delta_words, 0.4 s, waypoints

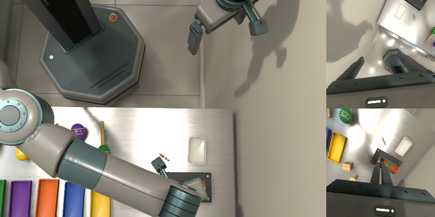R 31 844 -83, 1 100 1, 94 -1 34, 7. L 128 683 301, 0 100 0, -82 0 -57, 128. Camera 963, 0 99 17, 100 0 0

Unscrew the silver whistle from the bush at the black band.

R left 1 near 1 ccw 35 open 15 L right 0 tipaway 0
